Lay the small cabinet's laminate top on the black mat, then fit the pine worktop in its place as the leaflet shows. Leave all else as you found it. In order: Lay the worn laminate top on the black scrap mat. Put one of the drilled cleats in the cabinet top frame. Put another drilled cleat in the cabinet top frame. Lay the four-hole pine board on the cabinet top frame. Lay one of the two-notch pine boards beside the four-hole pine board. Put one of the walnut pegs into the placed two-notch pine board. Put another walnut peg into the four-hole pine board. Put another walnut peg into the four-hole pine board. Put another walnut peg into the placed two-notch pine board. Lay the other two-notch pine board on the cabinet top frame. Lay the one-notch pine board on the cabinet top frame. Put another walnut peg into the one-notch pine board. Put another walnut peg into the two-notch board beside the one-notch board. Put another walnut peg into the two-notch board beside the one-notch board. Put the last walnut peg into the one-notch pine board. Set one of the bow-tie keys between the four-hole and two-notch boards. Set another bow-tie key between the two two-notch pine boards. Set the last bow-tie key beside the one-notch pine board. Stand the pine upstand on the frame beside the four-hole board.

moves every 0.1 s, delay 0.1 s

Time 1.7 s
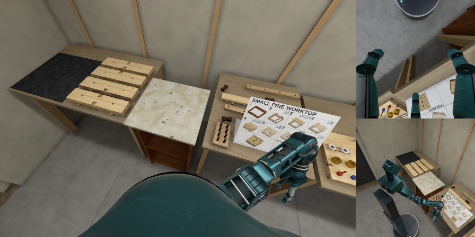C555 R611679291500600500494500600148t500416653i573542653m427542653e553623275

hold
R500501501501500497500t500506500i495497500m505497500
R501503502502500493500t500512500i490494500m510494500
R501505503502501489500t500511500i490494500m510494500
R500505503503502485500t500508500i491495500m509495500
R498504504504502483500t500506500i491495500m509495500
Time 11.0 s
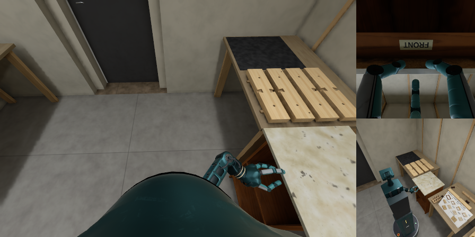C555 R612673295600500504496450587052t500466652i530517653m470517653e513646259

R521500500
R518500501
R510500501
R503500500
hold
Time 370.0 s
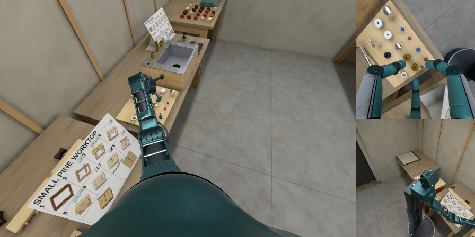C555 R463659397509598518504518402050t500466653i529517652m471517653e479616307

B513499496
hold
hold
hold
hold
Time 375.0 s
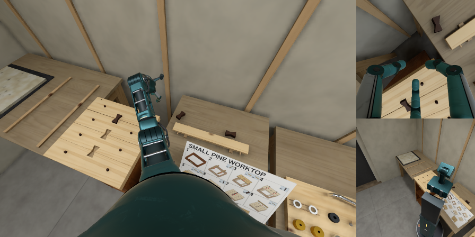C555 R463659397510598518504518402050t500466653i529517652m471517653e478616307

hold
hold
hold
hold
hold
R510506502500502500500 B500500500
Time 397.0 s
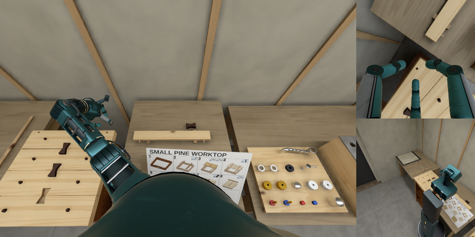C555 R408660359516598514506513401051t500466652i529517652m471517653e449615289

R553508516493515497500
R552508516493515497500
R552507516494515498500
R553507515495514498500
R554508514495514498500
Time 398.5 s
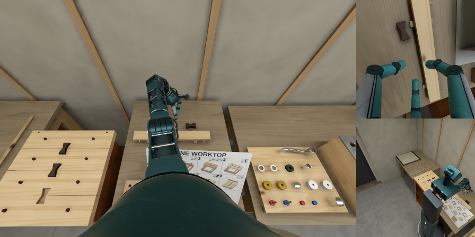C555 R496673379512596476433491427051t500466652i529517652m471517653e488610315

R547520504504512502500
R539524502505511503500
R526522501505508502500
R513517501505505501500
R504512500504503501500
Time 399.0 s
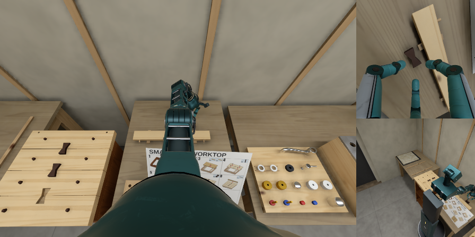C555 R518684381503598481419491442051t500466652i529517652m471517653e501603319

R501507499502502501500
hold
hold
R500500501
hold
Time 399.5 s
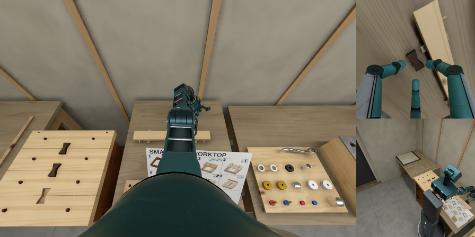C555 R520688381501599484417492444051t500466652i529517652m471517653e502605318

R500499501
R501498501
R501496502
R501495502
hold
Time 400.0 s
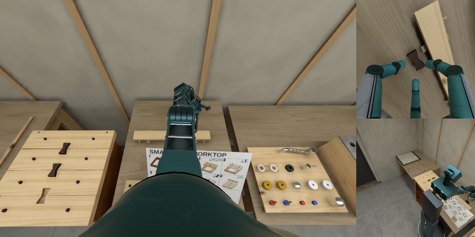C555 R520687381501599484417492444051t500466652i529517652m471517653e503602320

R500498501
R500500500
R500500500
hold
R500502500e500502500
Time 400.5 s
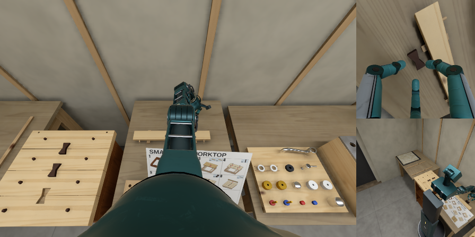C555 R520686382501599484417492444051t500466652i529517652m471517653e503601320

R500509500e500509500
R500517500e500516500
R500523500e500518501
R500525501e500520501
R500523501e500522500
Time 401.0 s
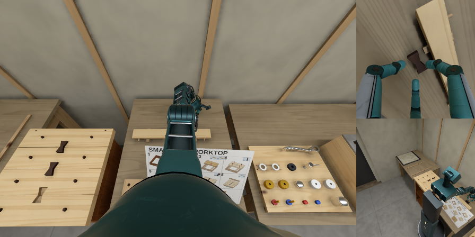C555 R520687382501599484418492444051t500466652i529517652m471517653e503601321

R500518501e500524499
R500509500e500515499
R500502500e500504499
hold
hold
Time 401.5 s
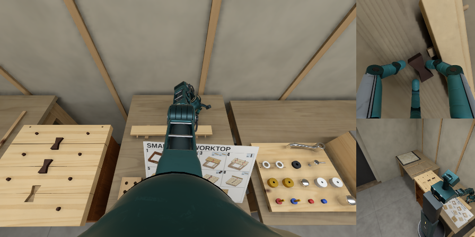C555 R520686382501599484418492444051t500466652i529517652m471517653e503601320

hold
Rt500503500i497498500m504498500
Rt500504500i496498500m505497500
Rt500504500i496498500
Rt500504500i496498500m505497500
Rt500504500i496498500m505497500
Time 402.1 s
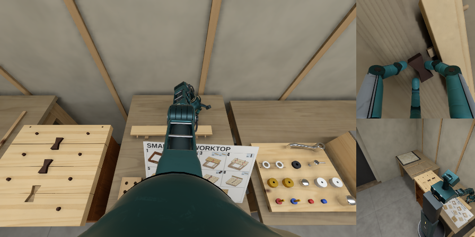C555 R520686382501599484418492444043t500470652i526515652m475514653e503601320

Rt500504500i496498500m505497500
Rt500504500i496498500m505497500
Rt500504500i501500500m505497500
Rt500504501m505497500
Rt500505500m505497499
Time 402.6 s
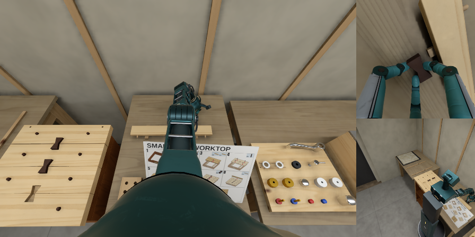C555 R520686382501599484418492444031t500476652i523513653m482511653e503601320

Rt500505500i499500500m505497500
Rt500506500m505497500
Rt500505500m505497500
Rt500506500m506497500
Rt500506499m506497499
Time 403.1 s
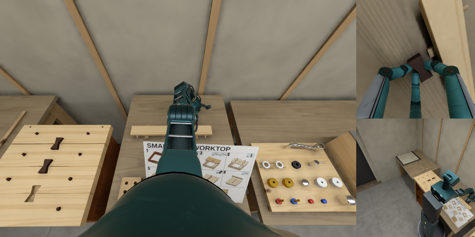C555 R520686382501599484418492444022t500484653i525514653m488507653e503601320

Rt500506499m506497499
Rt500505500m505497499
Rt500504500
Rt500505500
Rt500503498i495497498m504497497
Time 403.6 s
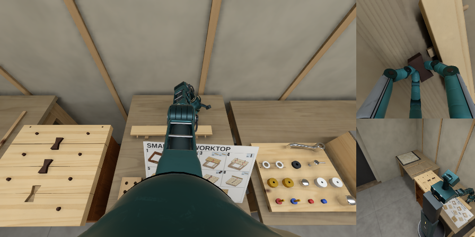C555 R520686382501599484418492444014t500491653i525515653m494504653e503601320

Rt500505496i490494496m509495494
Rt500508495i486492495m513493492
hold
Ri487493495
Rt500508496
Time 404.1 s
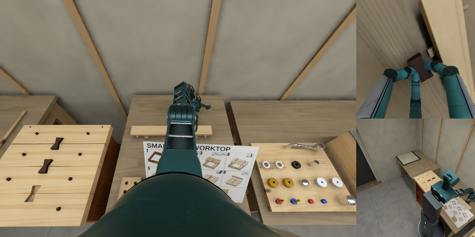C555 R520686382501599484418492444011t500492652i524514653m495503652e503601320

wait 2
R500494502
R500487505
R500477509
R500470512500499500500
R498464513499498499500
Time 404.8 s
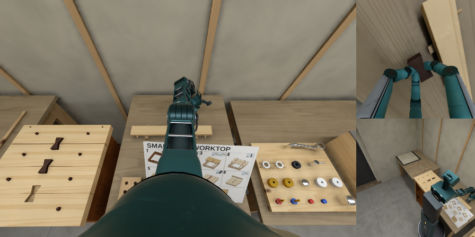C555 R520679385501599485418492444011t500492652i524514653m495503652e503601321

R494463511498497498500
R480465505495493497500
R464469498493490496500
R454477492492490496500
R451485488492491497500
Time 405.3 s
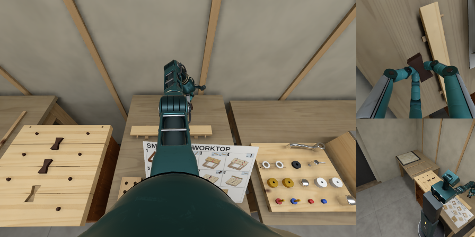C555 R509660387508597478424492435011t500492652i524514653m495503652e496594324

R450489485493491497500
R450491483494491497500
R451494482494491498500
R451494481494491498500
R451495480495491498500
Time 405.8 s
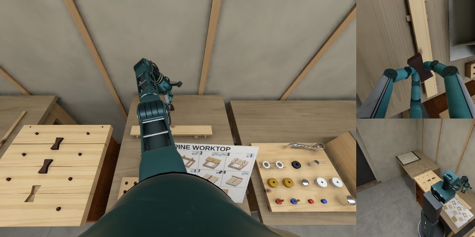C555 R482655378518593469436487424011t500492652i524514653m495503652e480596320

R451495479496491499500
R452495478497491499500
R453495478497491500500
R453496477498491500500
R453496475499491501500
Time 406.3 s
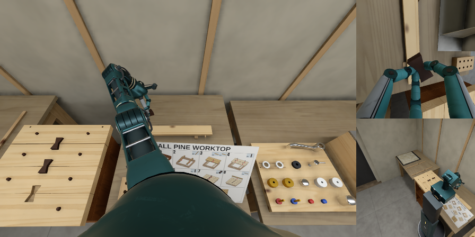C555 R456652367526591467450483415011t500492652i524514653m495503652e464599313

R454497473499490502500
R455497473500489503500
R457497470502489504500
R458498467504488506500
R460499466505488508500
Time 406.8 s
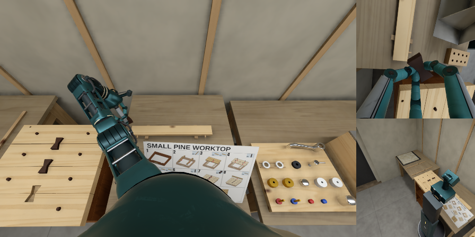C555 R431651351528593475469484406011t500492652i524514653m495503652e453605302

R462499465505487509500
R466499466505488509500
R472499470505489509500
R480499478504492507500
R487500486502495504500
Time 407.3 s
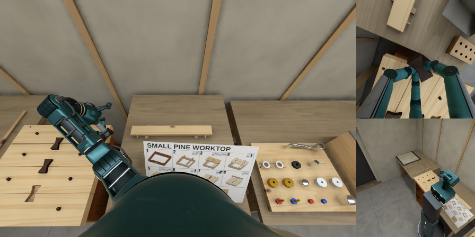C555 R413650334516598490493491401011t500492652i524514653m495503652e449618286

R493500493501498502500
R496500497500499501500
hold
hold
hold
hold
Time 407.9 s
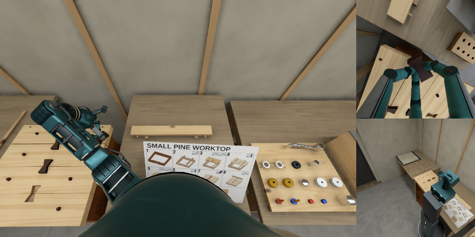C555 R410650331514599492497492400011t500492652i524514653m495503652e449620282

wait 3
R501500500 B496500504
B484500514
B468499527
R499498495 B456499538
B450498542
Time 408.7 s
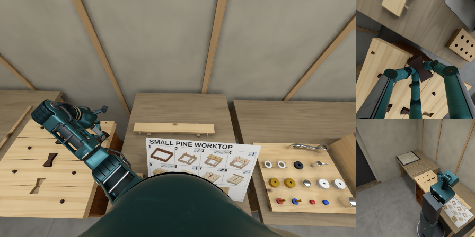C555 R410651330514599491497491400011t500492652i524514653m495503652e449620280

B452498541
B461499533
R502501504500500501500 B477499519
hold
R501503506
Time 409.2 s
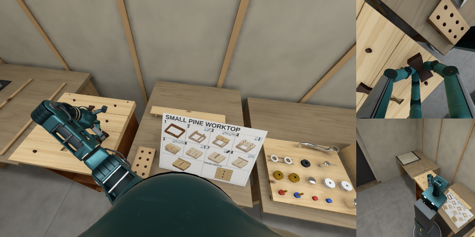C554 R410650332513599493497493400011t500492652i524514653m495503652e449621284

R500502505
hold
hold
hold
hold
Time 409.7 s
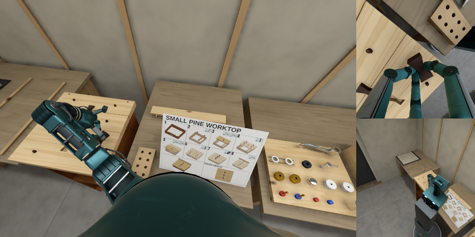C555 R410651332513599492497492400011t500492652i524514653m495503652e449620282

hold
hold
hold
B503500503
B513500515
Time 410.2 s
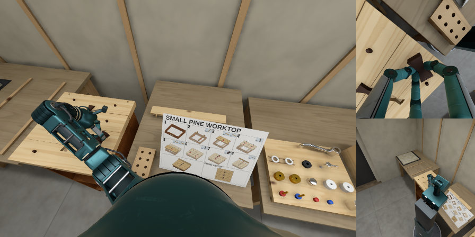C555 R410651331513599492497492400011t500492652i524514653m495503652e449620282

B527501534
R499502504 B539502551
R498503504 B545503557
B543502553
B533502541
